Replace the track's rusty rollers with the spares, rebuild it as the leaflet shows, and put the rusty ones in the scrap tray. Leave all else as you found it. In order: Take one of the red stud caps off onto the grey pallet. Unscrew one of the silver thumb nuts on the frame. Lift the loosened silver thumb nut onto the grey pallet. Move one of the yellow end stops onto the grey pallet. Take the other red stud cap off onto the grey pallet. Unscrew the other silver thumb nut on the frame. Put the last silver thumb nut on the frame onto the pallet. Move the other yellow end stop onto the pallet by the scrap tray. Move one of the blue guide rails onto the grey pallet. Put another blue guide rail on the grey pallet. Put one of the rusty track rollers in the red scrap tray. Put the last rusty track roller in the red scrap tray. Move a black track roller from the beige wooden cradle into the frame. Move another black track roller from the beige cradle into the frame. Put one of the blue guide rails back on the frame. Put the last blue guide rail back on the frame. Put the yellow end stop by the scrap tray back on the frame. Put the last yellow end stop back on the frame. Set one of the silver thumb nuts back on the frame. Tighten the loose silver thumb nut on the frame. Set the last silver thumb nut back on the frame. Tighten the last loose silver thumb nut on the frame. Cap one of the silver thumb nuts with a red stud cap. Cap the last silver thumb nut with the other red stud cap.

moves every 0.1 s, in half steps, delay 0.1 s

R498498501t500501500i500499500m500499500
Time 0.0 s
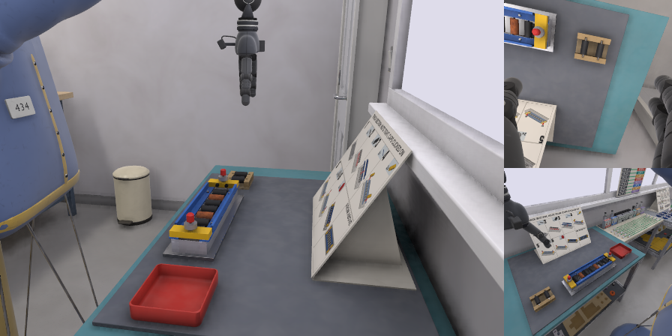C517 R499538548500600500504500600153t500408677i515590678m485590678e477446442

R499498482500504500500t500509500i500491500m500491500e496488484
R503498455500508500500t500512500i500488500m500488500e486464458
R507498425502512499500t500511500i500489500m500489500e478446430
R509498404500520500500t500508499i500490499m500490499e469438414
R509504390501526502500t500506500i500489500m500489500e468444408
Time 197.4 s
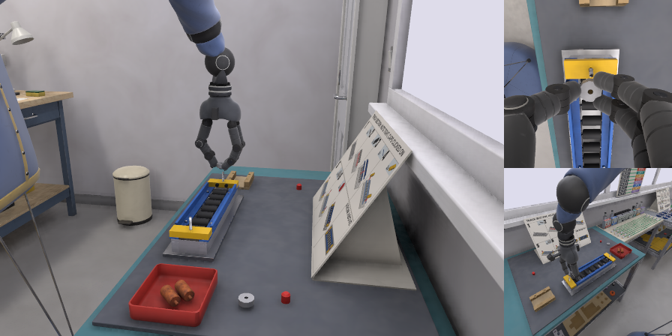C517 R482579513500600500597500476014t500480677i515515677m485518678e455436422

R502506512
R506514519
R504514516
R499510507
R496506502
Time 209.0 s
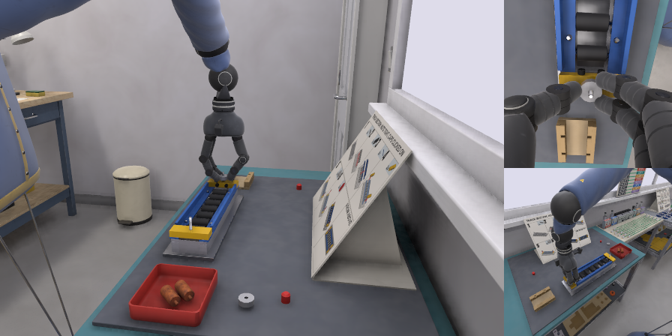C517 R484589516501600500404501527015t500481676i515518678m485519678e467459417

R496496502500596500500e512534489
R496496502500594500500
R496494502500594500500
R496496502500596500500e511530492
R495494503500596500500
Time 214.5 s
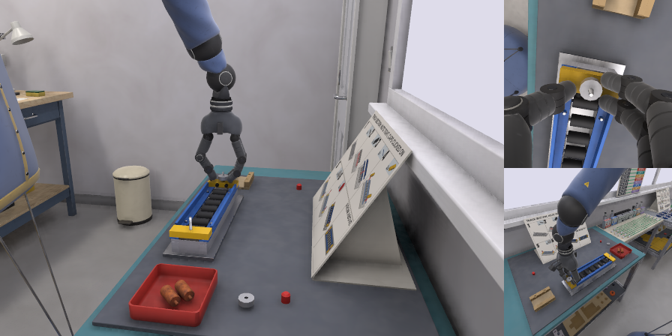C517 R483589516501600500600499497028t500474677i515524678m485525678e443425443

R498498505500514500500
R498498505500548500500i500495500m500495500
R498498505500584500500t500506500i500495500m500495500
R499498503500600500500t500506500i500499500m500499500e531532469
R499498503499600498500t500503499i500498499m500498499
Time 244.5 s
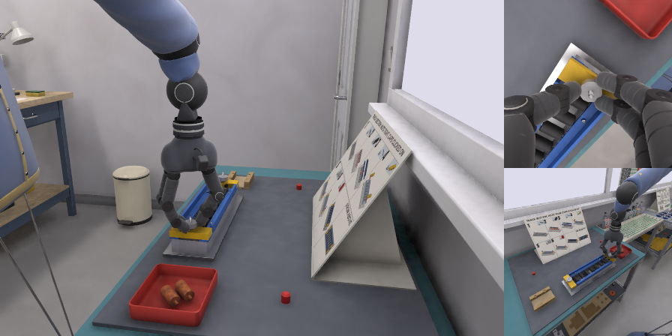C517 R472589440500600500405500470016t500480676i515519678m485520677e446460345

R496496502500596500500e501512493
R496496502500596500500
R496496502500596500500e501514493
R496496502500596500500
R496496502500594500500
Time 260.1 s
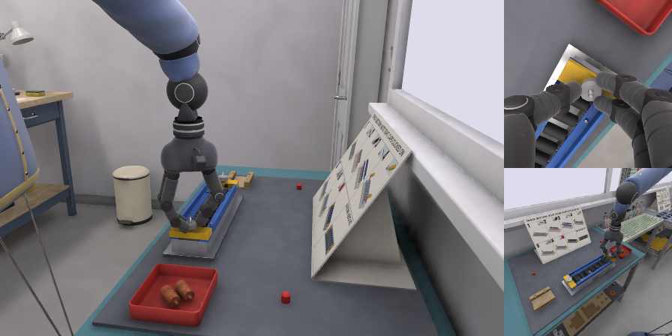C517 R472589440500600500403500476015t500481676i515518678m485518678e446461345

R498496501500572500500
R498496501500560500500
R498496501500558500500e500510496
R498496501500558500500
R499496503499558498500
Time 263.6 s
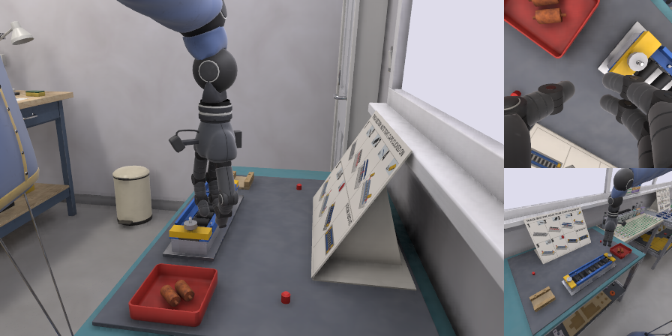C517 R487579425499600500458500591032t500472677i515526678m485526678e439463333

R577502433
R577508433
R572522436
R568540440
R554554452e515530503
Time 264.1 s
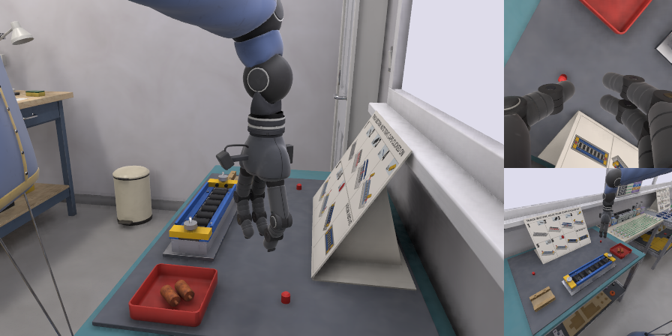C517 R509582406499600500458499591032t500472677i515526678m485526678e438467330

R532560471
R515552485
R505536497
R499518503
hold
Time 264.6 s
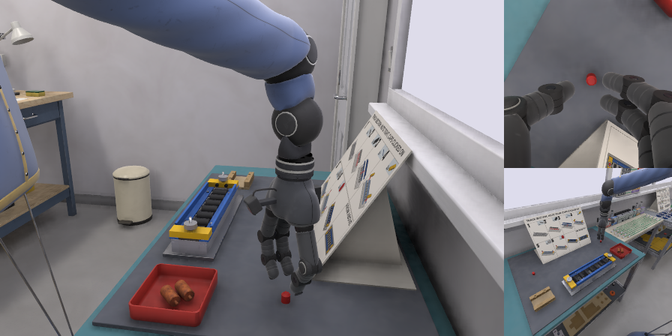C517 R518596398499600500458500591032t500472677i515526678m485526678e441474330

hold
R496496502
hold
R498500501t500505500i500496500m500495500
R499512503
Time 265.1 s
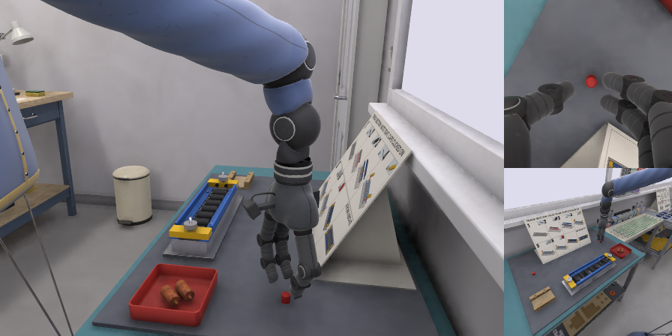C517 R518597398500600500458500591032t500472677i515526678m485526678e441475330

R497524504i500495500
R497526504t500502499i500498499m500497499
R496522502t500507498i500494499m500493498
R498514501t500500501i500499500m500499500e506506503
R498508501t500499501i500500501
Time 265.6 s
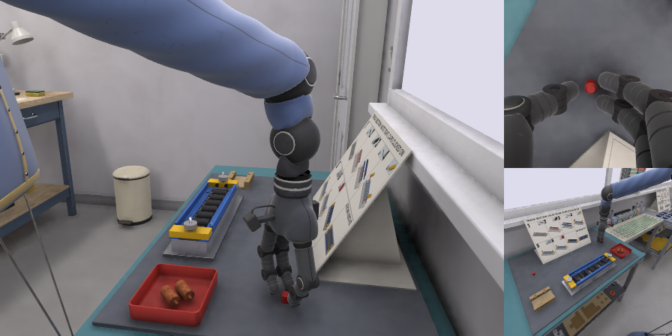C517 R518603398500600500458500591020t500479676i515521677m485520678e443478330

Rm500503501
hold
hold
Rt500505500i500495500m500495500
hold
Ri500495500m500495500
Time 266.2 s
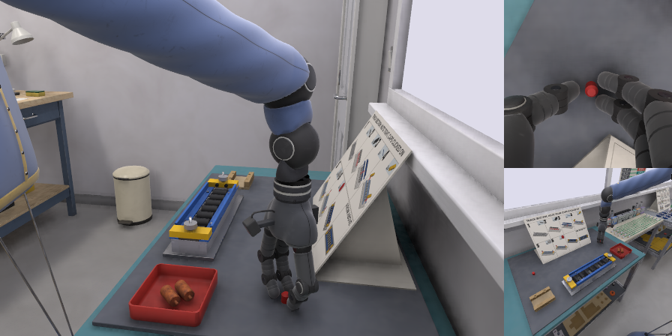C517 R518604398500600499458501591019t500479677i515520678m485520678e443478331

Rt500505500i500495500m500495500
R497498504t500505500i500495500m500495500
Rt500505500i500495500m500495500
Rt500506500i500495500m500495500
Rt500501500i500499500m500494500
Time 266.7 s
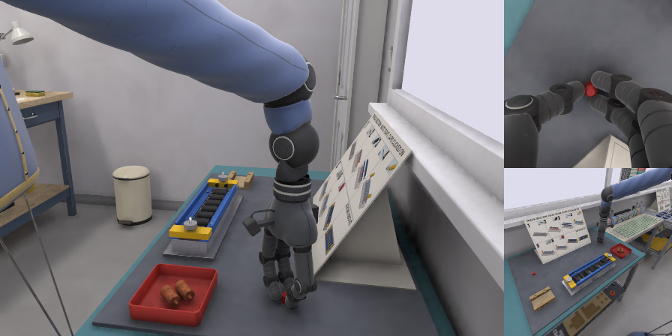C517 R518604398500600499458501591006t500484677i515513678m485512678e443478331

Rt500504498i500498499m500498499
Rt500507496i500495497m500497497
R496496502t500510495i500493497m500496497
R496474502t500509496
R494448506m500495498
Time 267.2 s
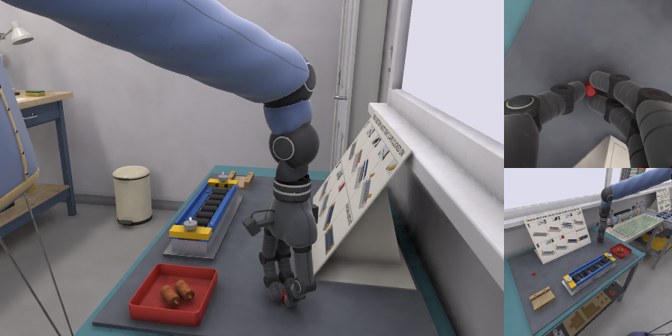C517 R518604398500600499458501591003t500486676i515511678m485511678e443478331

R481422519t500506498i500495498m500496499
R465412533t500505498i500496498m500497499e486460503
R450420550e488460507
R436440562t500506498i500495498m500497499e493472508
R426460570t500507498i500494498m500496499e499480510
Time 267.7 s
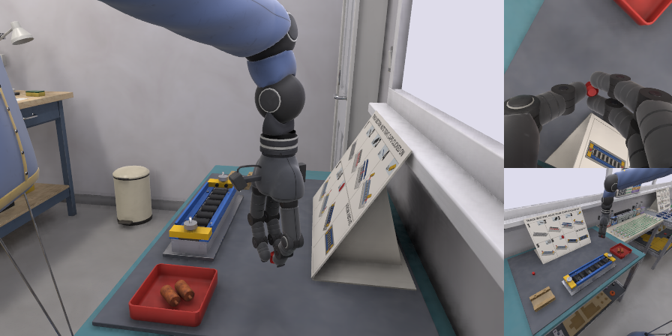C517 R511586405501600500458501591001t500487676i515512678m485510677e439468330

R422474574m500496498e503484514
R420488578t500507497e511490519
R420494578e514492522
R419496576
R420496575501498502500
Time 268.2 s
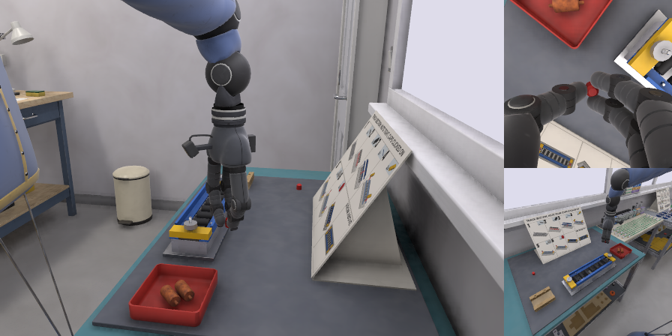C517 R490580424501600499458501591001t500488676i515512678m485510677e439463334

R430498568
R440498560
R457500542e514496522
R471500527
R485498515501500502500
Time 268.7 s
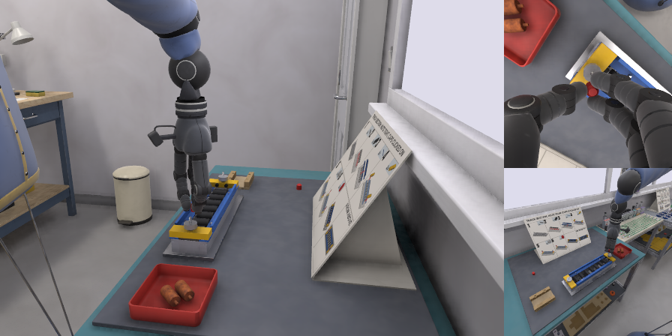C517 R473580440501600499457501590001t500488676i515512678m485510677e444460343

hold
R498498501
hold
R497498499501500502500
R499504489505500504500
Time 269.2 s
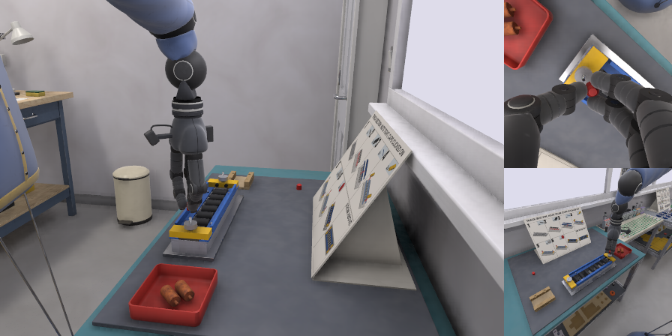C517 R471580442500600499457501590001t500488676i515512678m485510677e445460344

R500510479507500505500
R500510484506500503500
R500508496
R497506504
R497506504
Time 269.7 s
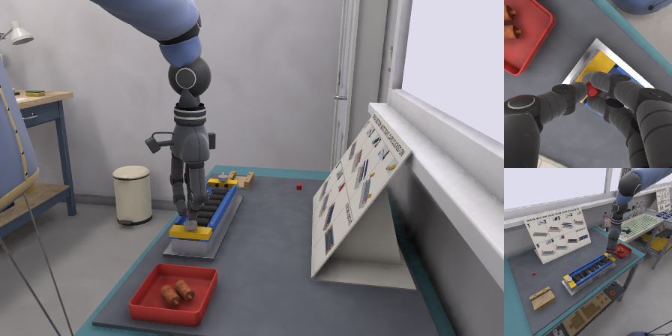C517 R471583439497600504457495590001t500488676i515512678m485510677e443464338

hold
R498500501
hold
hold
R497502504
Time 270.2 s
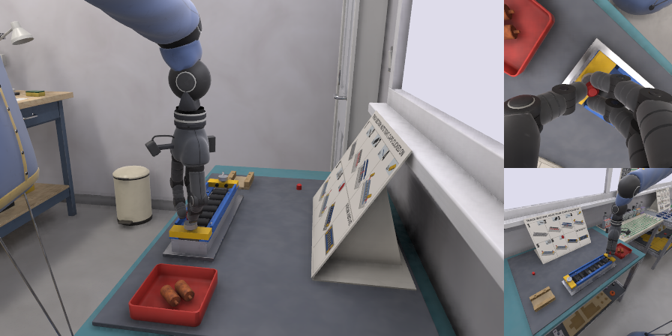C517 R471584439497600504457495590001t500488676i515512678m485510677e443465337

R497508504
R498508501
R498506501
R498508501
R498508501
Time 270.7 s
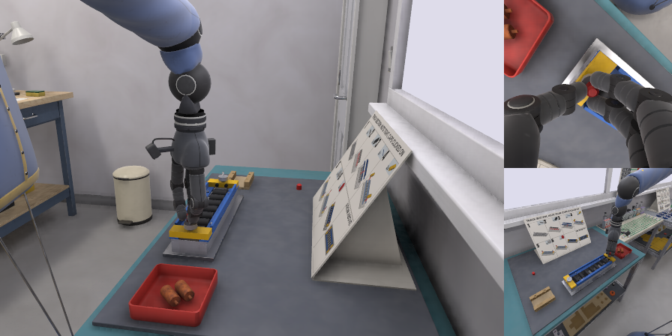C517 R471585439497600504457495590000t500488676i515512678m485510677e444466338

hold
R496506502
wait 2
R496498502
R496492502
R496492502
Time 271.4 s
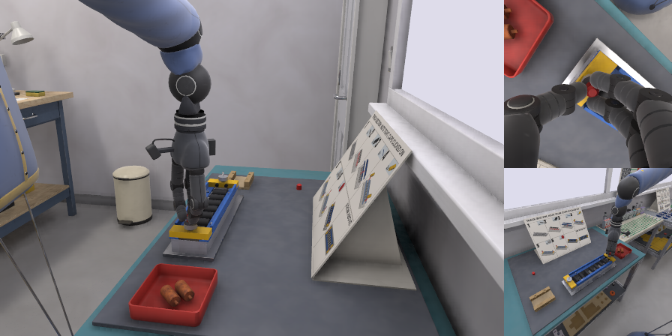C517 R471585439497600504457495590000t500488676i515512678m485510677e444466337

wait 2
Rt500505498i500495498m500497499
Rt500498499i500501499m500503500
Rt500491501i500508500m500510501
Rt500489501i500510500m500512501
Ri500511500m500513501
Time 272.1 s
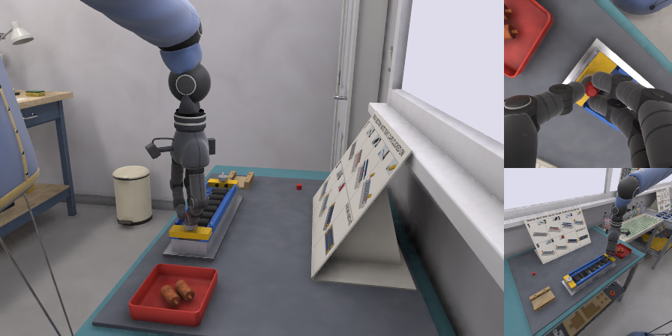C517 R471585439497600504457496590010t500483676i515515678m485514678e444466338

Ri500506500m500507500
R501496502i500502500m500502500
R499480503495500496500e497480511
R499462507492500493500
R511460524493500495500
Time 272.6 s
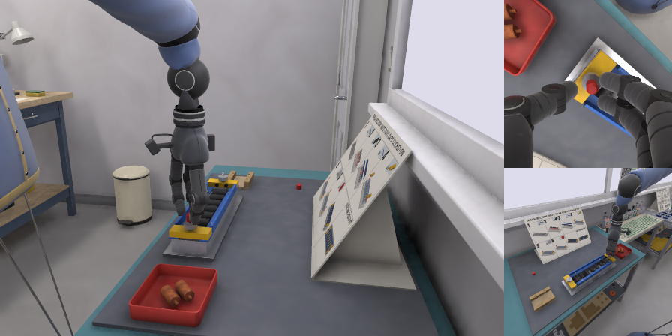C517 R471582439499600502457498590025t500476677i515523678m485523678e443464339

R526470543
R544484565
R555494579e545490578
R559496586
R558496589
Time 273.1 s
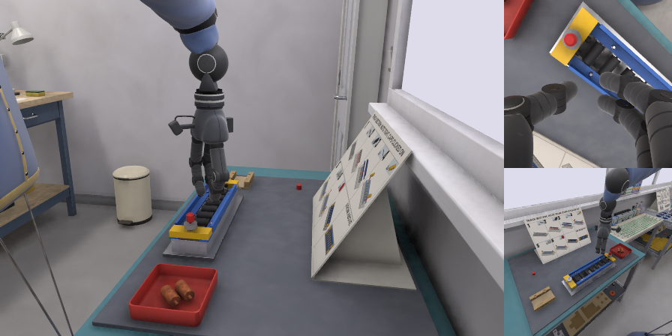C517 R482577454500600499457501590025t500476677i515523678m485523678e451458354

R557496587
R559498586e538506586
R560498586e534504586
R559498586e533508589
R558498585e530512588
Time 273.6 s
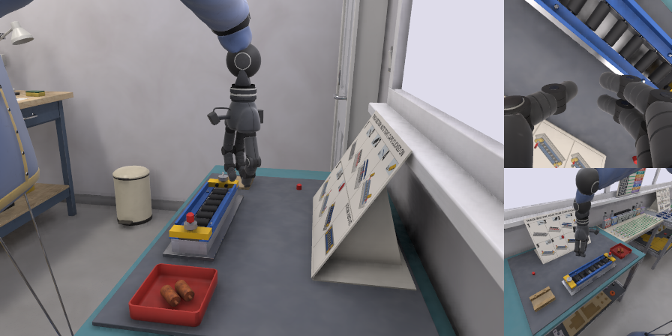C517 R499577478500600499457501590025t500476677i515523678m485523678e461458380

R559498586e527514590
R559498586e523514592
R559498586e520514596
R559498586e518518600
R558498585e513520600
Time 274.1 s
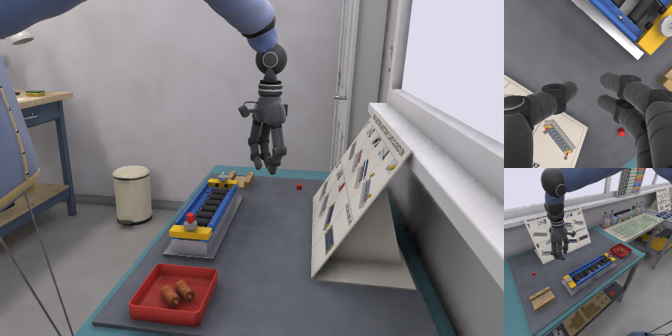C517 R515577502500600499457501590025t500476677i515523678m485523678e468460407

R559498586e510524606
R560502586e506526611
R559512586e504536612
R557522583e502544615
R554538578501500497500
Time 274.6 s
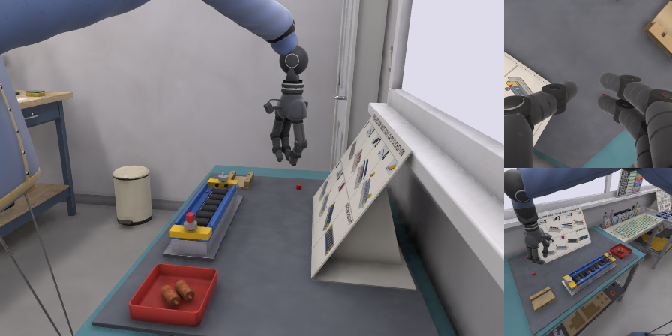C517 R531579526499600499457501590025t500476677i515523678m485523678e469466436

R545556566
R529564545
R516560525
R508546510501500497500
R503528501
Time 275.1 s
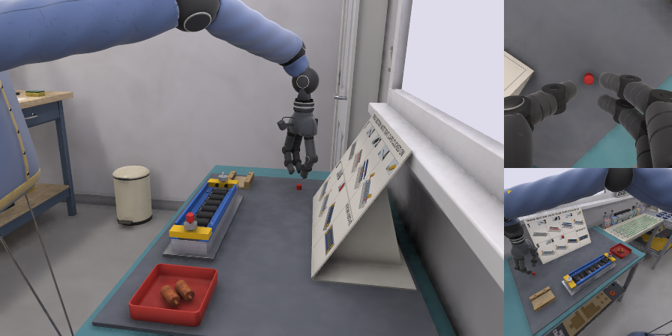C517 R541594539499600499457501590025t500476677i515523678m485523678e468481459

R499512498
R497502499
hold
hold
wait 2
R497498499
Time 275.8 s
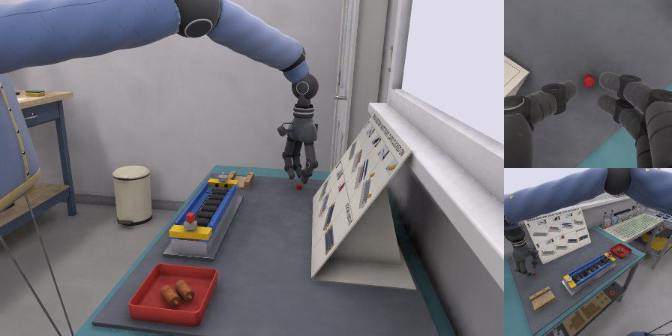C517 R541597539500600499457501590025t500476677i515523678m485523678e469484459

hold
hold
hold
R499512498
R499526498
R499528498
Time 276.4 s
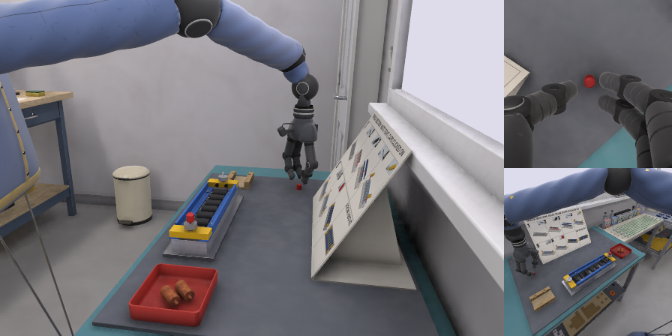C517 R541598539500600499457501590025t500476677i515523678m485523678e469484459

R499522498
R497514499
R498506501
R498502501
hold
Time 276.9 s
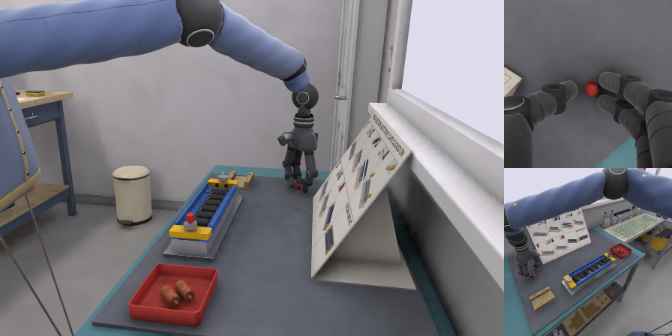C517 R541604539500600499457501590024t500476677i515523678m485523678e470488459

hold
Rt500505500i500495500m500495500
hold
Rt500506500m500495500
Rt500506499i500495500m500495500
Rt500507499i500495500m500495500
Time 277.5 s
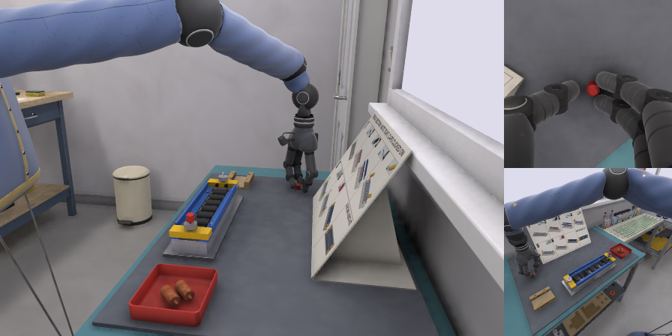C517 R541604538501600499458501591018t500478677i515518678m485518678e470488459

Rt500507499i500495500m500495500
Ri500495500m500495500
Rt500506500i500495500m500495500
Rt500501500i500495500m500494500
Ri500499500m500497500
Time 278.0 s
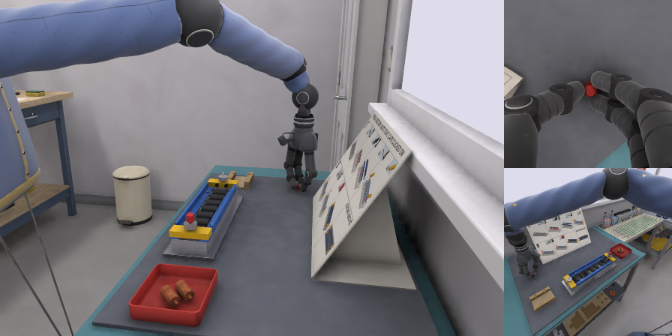C517 R541604539500600499457501590006t500485677i515512678m485513679e470488459

Rt500504498i500497498m500498498
Rt500508497i500496498m500497498
R496496500t500510496i500494497m500496497
R496478500t500509497m500495498
R493452499500502500500m500494498e493472504
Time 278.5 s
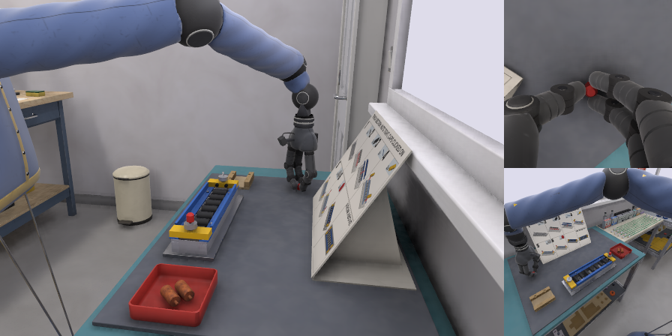C517 R541604539500600499457501590002t500487676i515510678m485511678e470488459

R478426494
R457414487
R437422480
R421440472
R408458468e499458428
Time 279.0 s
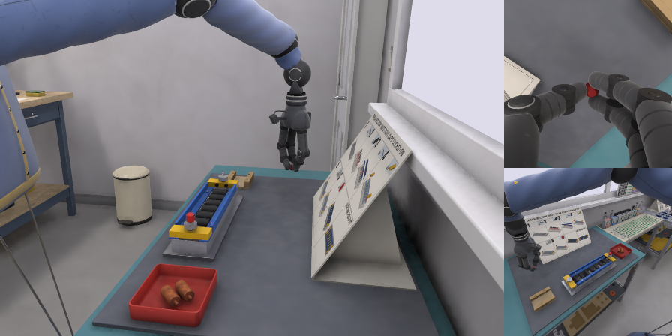C517 R533586536501600499458501591001t500487676i515510677m485511678e469474449

R402474467e498466430
R400486468
R398492467e495472441
R399496469e487460455
R399498469e489470456
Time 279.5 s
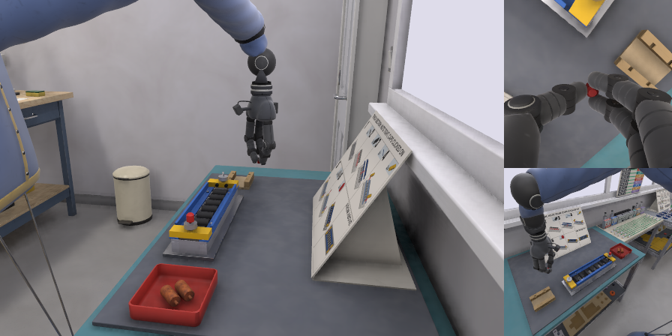C517 R507580526502600500458501591000t500488676i515509677m485511678e468462428

R409500472e498490458
R426500477e500498466
R446500484
R466498491
R482498496t500505498i500498500
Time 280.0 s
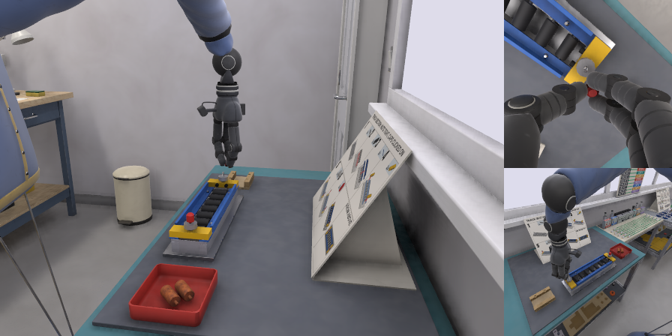C517 R486580519501600500458501591000t500488676i515507676m485512678e466457418

Rt500504498i500499500m500494498
hold
hold
hold
hold
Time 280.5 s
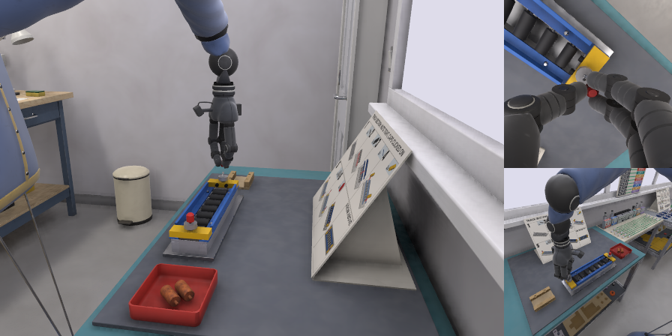C517 R484580518500600500458501591000t500488676i515508677m485512679e467457417

R497498504t500505498
R496500505
hold
Ri500498499
hold
Rt500506498
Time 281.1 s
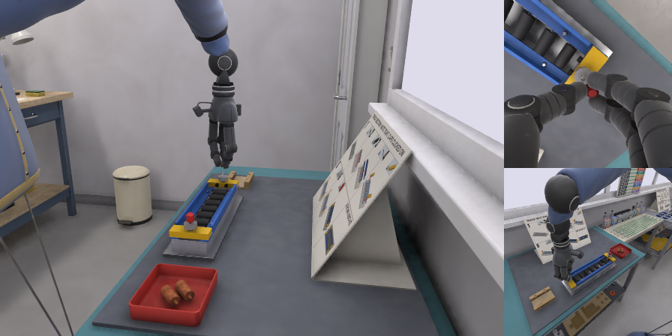C517 R484580518500600499458501591000t500488676i515507676m485512679e467457417

R497500495504498500500m500493497
R497506481511498499500
R499510478511500499500i500498499
R498510488
R498508501t500507497i500497499
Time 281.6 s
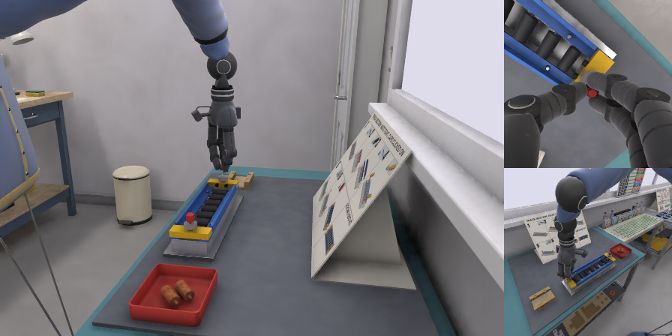C517 R484582515500600506458495590000t500488676i515507676m485512678e467460409

R498508505500500500500
R497506504
R497502499
hold
hold
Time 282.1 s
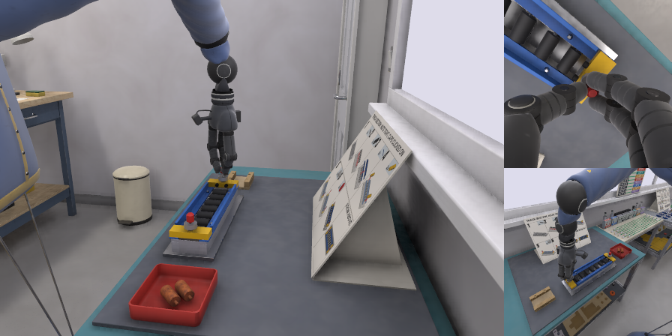C517 R484584515500600506458495590000t500488676i515507676m485512678e468461408

hold
R497504504
R499508503
R498508501
R498506501
R496508502
